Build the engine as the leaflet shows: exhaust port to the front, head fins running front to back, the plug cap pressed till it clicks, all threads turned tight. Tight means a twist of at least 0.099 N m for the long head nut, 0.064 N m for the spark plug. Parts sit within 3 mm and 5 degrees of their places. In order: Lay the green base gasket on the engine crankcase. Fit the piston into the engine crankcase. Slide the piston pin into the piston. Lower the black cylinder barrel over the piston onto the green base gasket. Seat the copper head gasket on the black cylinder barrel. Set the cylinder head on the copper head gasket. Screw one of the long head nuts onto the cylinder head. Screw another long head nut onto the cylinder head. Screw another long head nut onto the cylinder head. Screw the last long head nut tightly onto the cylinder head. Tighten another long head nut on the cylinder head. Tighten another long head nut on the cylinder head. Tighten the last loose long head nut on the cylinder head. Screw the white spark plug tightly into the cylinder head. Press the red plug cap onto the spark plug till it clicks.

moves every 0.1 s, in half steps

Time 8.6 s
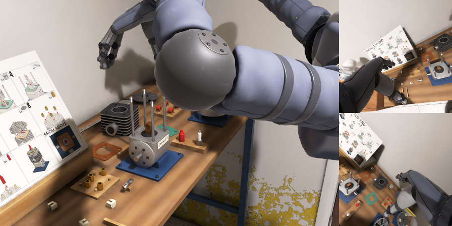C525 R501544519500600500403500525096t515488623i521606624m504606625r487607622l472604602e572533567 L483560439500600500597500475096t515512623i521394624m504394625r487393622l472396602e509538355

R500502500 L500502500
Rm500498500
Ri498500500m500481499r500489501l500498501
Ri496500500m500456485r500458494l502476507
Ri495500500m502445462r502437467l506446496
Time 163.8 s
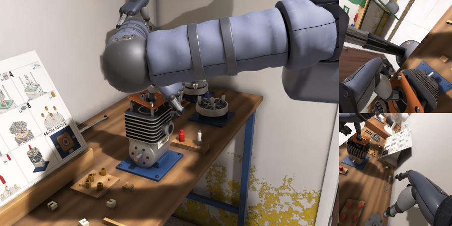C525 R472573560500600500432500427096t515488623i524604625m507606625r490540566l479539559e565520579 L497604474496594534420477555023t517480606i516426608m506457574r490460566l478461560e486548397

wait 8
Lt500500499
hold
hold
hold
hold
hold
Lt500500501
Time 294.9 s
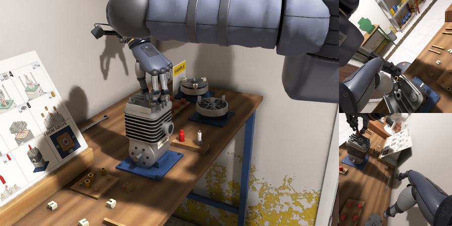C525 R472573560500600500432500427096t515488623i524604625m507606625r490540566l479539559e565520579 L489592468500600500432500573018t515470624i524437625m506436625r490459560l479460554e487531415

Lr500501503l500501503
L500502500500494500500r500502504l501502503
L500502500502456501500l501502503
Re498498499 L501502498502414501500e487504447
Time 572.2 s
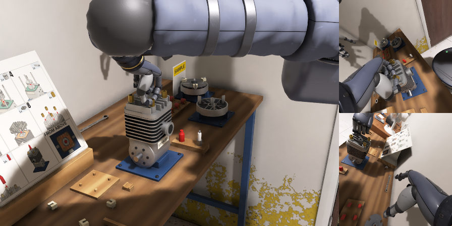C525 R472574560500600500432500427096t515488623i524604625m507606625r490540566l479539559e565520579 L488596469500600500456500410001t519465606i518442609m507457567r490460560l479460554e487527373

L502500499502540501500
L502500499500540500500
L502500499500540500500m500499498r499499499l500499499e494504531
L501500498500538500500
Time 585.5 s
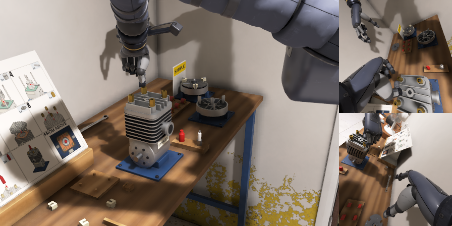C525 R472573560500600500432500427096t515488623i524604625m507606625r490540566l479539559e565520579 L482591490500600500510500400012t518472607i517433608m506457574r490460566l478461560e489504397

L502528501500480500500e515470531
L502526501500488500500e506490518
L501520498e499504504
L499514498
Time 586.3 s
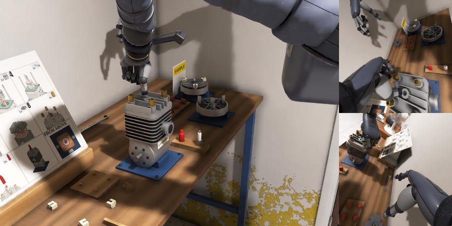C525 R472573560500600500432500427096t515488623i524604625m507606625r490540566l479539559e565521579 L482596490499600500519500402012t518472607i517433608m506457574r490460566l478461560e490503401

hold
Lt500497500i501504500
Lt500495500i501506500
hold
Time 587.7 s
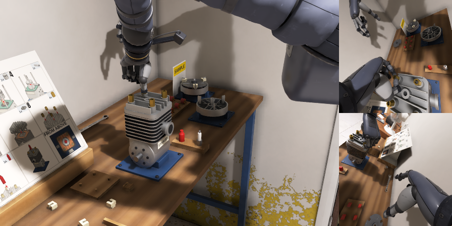C525 R472573560500600500432500427096t515488623i524604625m507606625r490540566l479539559e565521579 L482596490499600500515500401001t518466606i519443608m506457570r490460563l479460557e489506399

L501504498501538498500m500500497l500500498
L502504499500540500500i504520486m500500497r500500497l500500498
L502504499500540500500
L502504499500540500500m500500497r500499497l500499498
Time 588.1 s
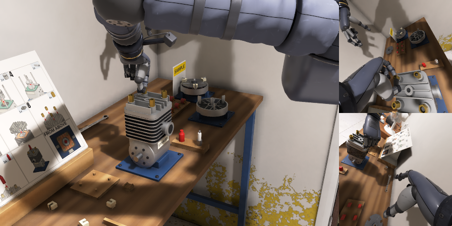C525 R472573560500600500432500427096t515488623i524604625m507606625r490540566l479539559e565521579 L482596490500600500487500401001t518466606i518443609m506457567r491460559l479460554e485522393

L502504499500540500500
L502504499500540500500
L502504499500540500500m500499498r499499498l500499498
L501504498500538500500e499522520
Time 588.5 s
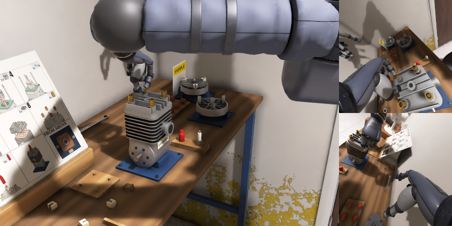C525 R472574560500600500432500427096t515488623i524604625m507606625r490540566l479539559e565521579 L482596491500600500458500409001t518466606i518443609m506456564r490459557l478459552e484532394

L501504498498538499500
L502504499500538500500
L501504498500526500500
hold
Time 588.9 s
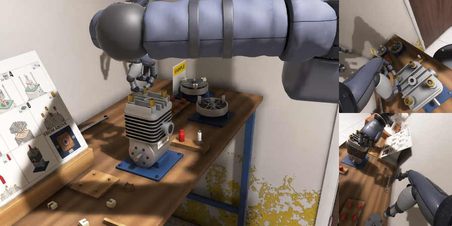C525 R472574560500600500432500427096t515488623i524604625m507606625r490540566l479539559e565520579 L482596491500600501437501422002t519466606i518443609m506456563r490458556l478458551e484536399

hold
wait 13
Lt500490495i502511493r500499500
Lt501500500i500501500r500500499
Lt500502500i500499500r500501500
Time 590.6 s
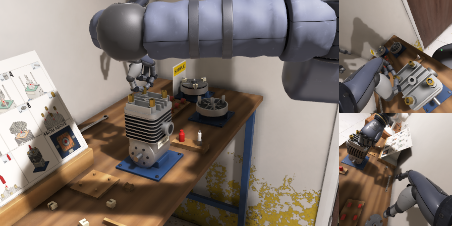C525 R472573560500600500432500427096t515488623i524604625m507606625r490540566l479539559e565520579 L482596491500600500437500423002t519466606i518442609m506456563r490458556l478458551e484536399

Lt500504501i500497500r500501500
Lt500504501i500496500
Lt499507500i499491499m500501503r500500502l500501501
Lt499503500m500500506r500499504l501503503
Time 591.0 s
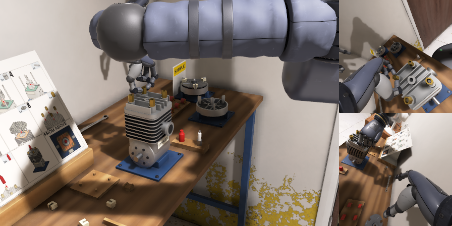C525 R472573560500600500432500427096t515488623i524604625m507606625r490540566l479539559e565520579 L482596490500600500437500422010t519471607i518437609m506456563r490459556l478459551e484536399

Lt499501499i499496499m500501507r500501505l501502505
Lm500500506l500501503
Lm500500505r500501505l500500502
L500502500500494500500m500500504r500500504l500500502
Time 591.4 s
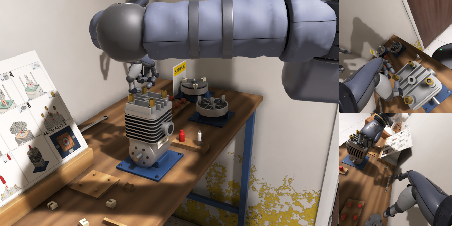C525 R472573560500600500432500427096t515488623i524604625m507606625r490540566l479539559e565520579 L482596490500600500437500422013t518472606i517433608m506457572r490460562l478461556e484536399

L501502498500482500500
Re498498499 L501502498500466500500r500500502l501500502e498474475
L501500498500450500500
L501500498500440500500r500500501l500500502
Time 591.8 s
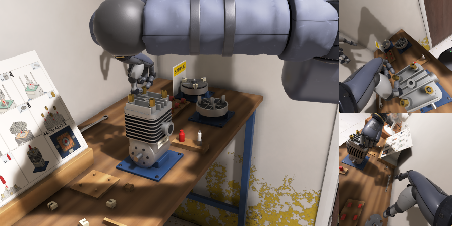C525 R472574560500600500432500427096t515488623i524604625m507606625r490540566l479539559e565520579 L482597490500600500457500410013t518472606i517433608m506457574r490460565l479461558e484532394

L502502499502438501500e505430481
L501502498502440501500l500500501
L500500500500446500500e518400519
L501502502500450500500
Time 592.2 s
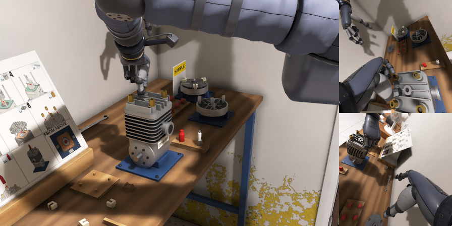C525 R472573560500600500432500427096t515488623i524604625m507606625r490540566l479539559e565521579 L482596490500600500499500400013t518472606i517433608m506457574r490460566l478461559e486515394

L500502500500454500500
L502502499499458498500i500501500e526438536
L502502499499460498500e504490501
L501502498500462500500e489524480
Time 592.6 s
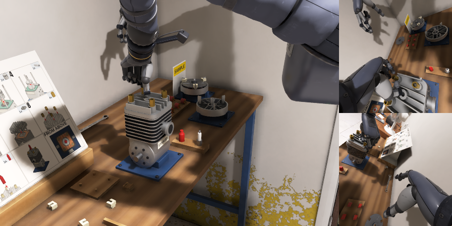C525 R473574560500600500432500427096t515488623i524604625m507606625r490540566l479539559e565521579 L483597490500600499530499405012t518472606i517433608m506457574r490460566l478461559e490503401

L497502497502466501500
L498502499502478501500
hold
L501502502500498500500
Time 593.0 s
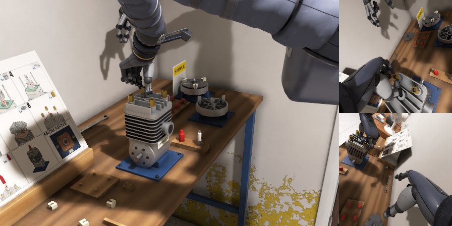C525 R472573560500600500432500427096t515488623i524604625m507606625r490540566l479539559e565521579 L482596490500600500546500411012t518472606i517433608m506457574r490460566l478461559e488507399

hold
hold
L501502498
Lt500496501i501505500
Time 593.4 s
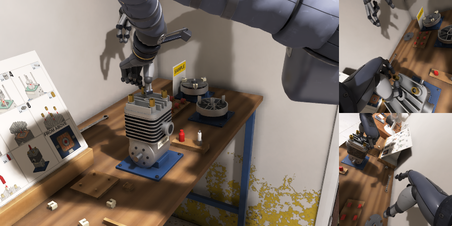C525 R472573560500600500432500427096t515488623i524604625m507606625r490540566l479539559e565521579 L482596490500600500546500411012t518472606i517433608m506457574r490460566l478461559e488507399

hold
Lt500496500i501505500
Li501505500
Lt500498500i500505500
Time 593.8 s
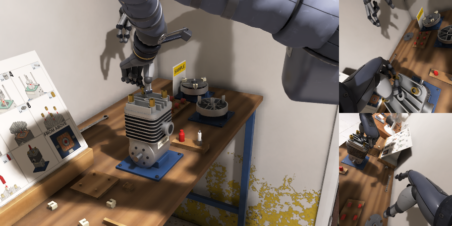C525 R472573560500600500432500427096t515488623i524604625m507606625r490540566l479539559e565521579 L482596490500600500546500411005t518468607i518439608m506457574r490460566l478461559e488507399

Lt500498500i500505500
Lt500497500i500500499
Lt500501500i500502499
Lt501494496i502509495m500500499r500500499l500500499
Lt502487492i503516491m500500497r500500497l501500497
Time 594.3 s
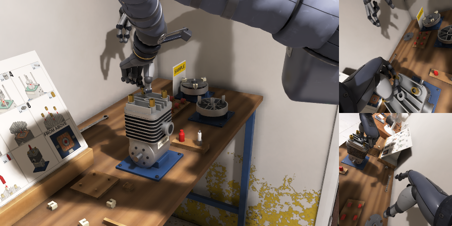C525 R472573560500600500432500427096t515488623i524604625m507606625r490540566l479539559e565521579 L482596490500600500546500411002t518466606i518441608m506457574r490460566l478461559e488507399

Lt502482489i504519487
Lm500500497r500500497l501499497
L502502499500508500500t502481489i504520487m500500497r500500497l501499498
L501502498498522499500m500500497l500500498e503492497
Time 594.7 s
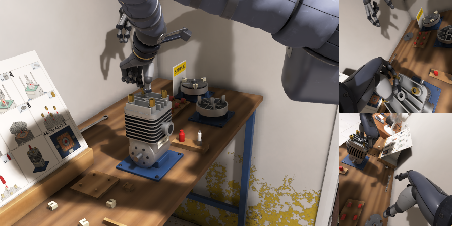C525 R472573560500600500432500427096t515488623i524604625m507606625r490540566l479539559e565521579 L482596490500600500544500410001t518465606i518442608m506457570r490460562l479460555e489507399

L501502498498532499500m500500497r500500497l500500498e500498492
L501504498500536500500
L501504498500538500500m500500497r500499497l500499498
L500504500500536500500
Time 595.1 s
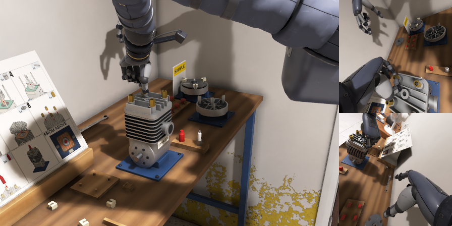C525 R472573560500600500432500427096t515488623i524604625m507606625r490540566l479539559e565521579 L482596490500600499520499402001t519465606i518442609m506457567r490460559l479460553e488508398

L500504500500536500500m500500497r500499498l500499498
L501504498500536500500
L501504498500538500500
L502504499500538500500i505520485m500499499r499499499l500499499
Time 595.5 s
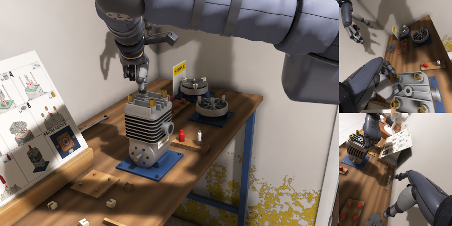C525 R472574560500600500432500427096t515488623i524604625m507606625r490540566l479539559e565521579 L481596490500600500494500400001t520466607i518442609m506457564r490459557l478459551e485520393

L502504499500538500500
L502504499500538500500
L503504497500530500500
L503504497500516500500
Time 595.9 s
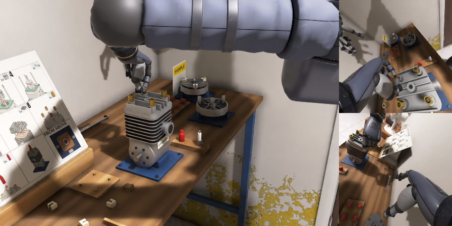C525 R472574560500600500432500427096t515488623i524604625m507606625r490540566l479539559e565521579 L481596491500600500470500405002t522466607i518442609m506456563r490458556l478458551e484529393

Lt497481488m500499500r500499499
hold
hold
hold
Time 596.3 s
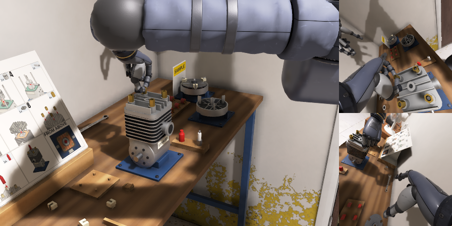C525 R472574560500600500432500427096t515488623i524604625m507606625r490540566l479539559e565521579 L482596491500600500468500405003t521466607i518442609m506455563r490457556l478458550e484530393

hold
hold
hold
hold
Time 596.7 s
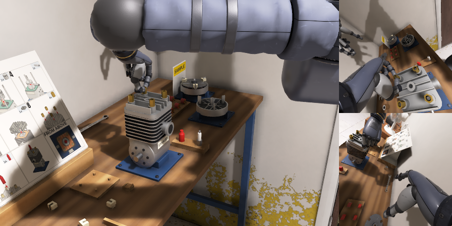C525 R472574560500600500432500427096t515488623i524604625m507606625r490540566l479539559e565521579 L482596490500600500468500405003t521466607i518442609m506455563r490457556l478458550e484530393

hold
hold
hold
hold
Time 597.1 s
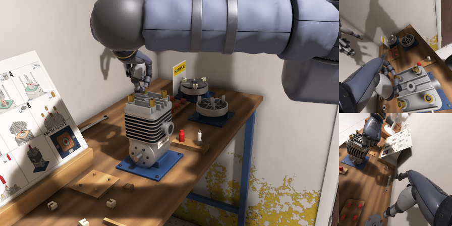C525 R472574560500600500432500427096t515488623i524604625m507606625r490540566l479539559e565521579 L482596490500600500468500405002t520466607i518442609m506455563r490457556l478458550e484530393

hold
Lt499484491i504518487
Lt499493496i502508495
Lt500501500i500499500
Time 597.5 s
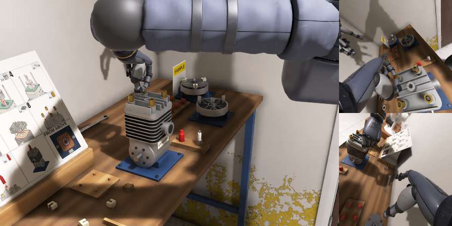C525 R472574560500600500432500427096t515488623i524604625m507606625r490540566l479539559e565521579 L482596490500600500468500405003t520466607i518442609m506455563r490457556l478458550e484530393

Lt500502500i500498500
Lt500504501i499497500
L501502498t500505501i499497500
Lt499506501i499492499m500501504r500501504l500502503
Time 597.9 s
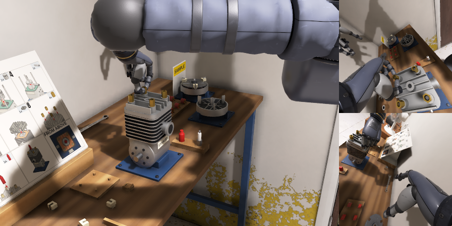C525 R472573560500600500432500427096t515488623i524604625m507606625r490540566l479539559e565521579 L482596490500600500467500405009t520470607i518438609m506455563r490457556l478458551e484530393

Lt498504500i499494499m500500506l500501503
Lt498502499i500497499m500500506r500502507l501502506
Lm500500506r500501504l501501503
Lt499500499m500501505r500500504
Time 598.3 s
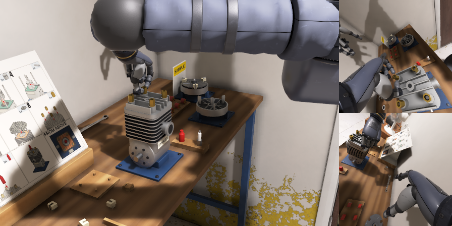C525 R472573560500600500432500427096t515488623i524604625m507606625r490540566l479539559e565521579 L482596490500600500467500405014t518473606i517433608m506455571r490459562l479460556e484530393

L500502500500492500500m500501504r500500502l500500502e501484496
L500502500500484500500r500500502e502474494
L500502500500472500500r500500502
L501502498500462500500l500500502
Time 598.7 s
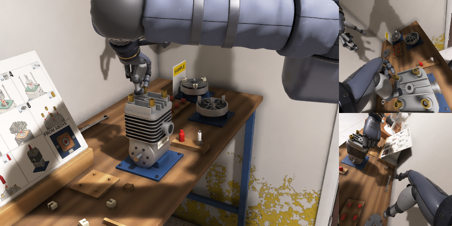C525 R472573560500600500432500427096t515488623i524604625m507606625r490540566l479539559e565520579 L482596490500600500483500402013t517473606i517433608m506456574r490459565l478460558e484526392

L501502498500464500500e507444504
L500502500500474500500
L502502501500486500500l501500501
hold
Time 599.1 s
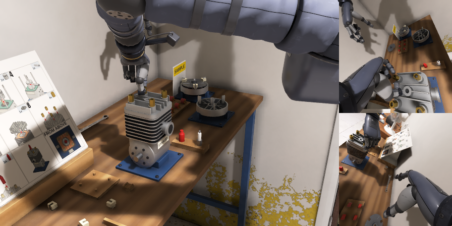C525 R472573560500600500432500427096t515488623i524604625m507606625r490540566l479539559e565520579 L482596490500600500499500400013t517473606i517433608m506456574r490459566l479461560e486518393

hold
hold
Lt500499500i500502499r500501500
Lt500495500i501505499
Li501505500
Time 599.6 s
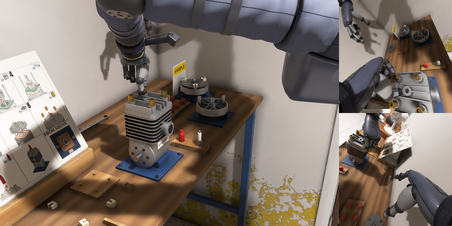C525 R472573560500600500432500427096t515488623i524604625m507606625r490540566l479539559e565520579 L482596490500600500499500400011t518472606i518435607m506456574r490460566l479461560e486517393

Li500505500
Li500505500
Lt500499500i500505500
Lt500498500i500502500
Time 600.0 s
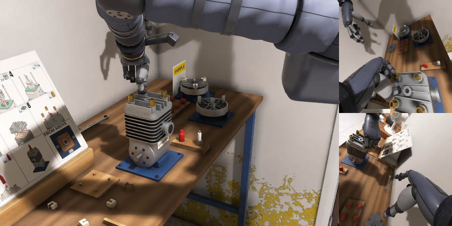C525 R472573560500600500432500427096t515488623i524604625m507606625r490540566l479539559e565520579 L482596490500600500499500400004t518468606i518440608m506456574r490460566l479461560e486517393

Lt500497500i500499500
Lt500496500
Lt500497498i501506497l500500499
Lt501490494i502514493m500500497r500499498l500500497
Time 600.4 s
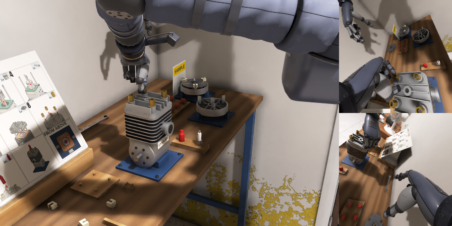C525 R472573560500600500432500427096t515488623i524604625m507606625r490540566l479539559e565520579 L482596490500600500499500400002t517465606i518440608m506456574r490460566l479461559e486517393

Lt502484490i504519488r500500497
Lt502483490i504519488m500500497r500500497l501500497
L501502498500510500500i504519488m500500497r500500497l501499498
L501502498500522500500t502482489m500500497r500500497l501499498
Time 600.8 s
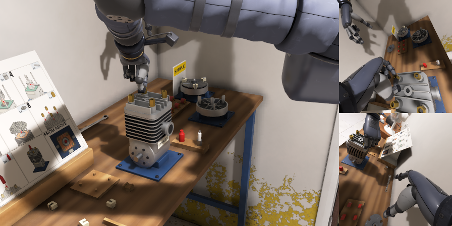C525 R472573560500600500432500427096t515488623i524604625m507606625r490540566l479539559e565520579 L482596490500600500494500400001t518465606i519441608m507456570r490460562l479460556e485519393

L501502498500530500500i504519487m500500497r500500497l500500498
L501502498500532500500m500500497r500500497l500500498
L502502501500532500500
L502502499500532500500m500500497r500499497l500499498
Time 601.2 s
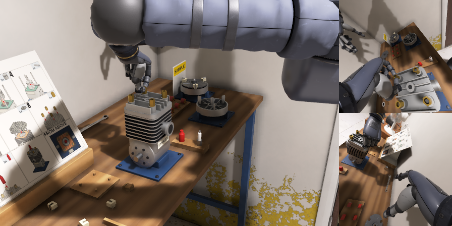C525 R472573560500600500432500427096t515488623i524604625m507606625r490540566l479539559e565520579 L482596490500600500471500404001t520465606i518441609m507456566r490460559l479460553e484528392

L502504499500532500500e499520510
L502504499500534500500
L502504499500534500500m500499498r500499499l500499499
L502504499500532500500
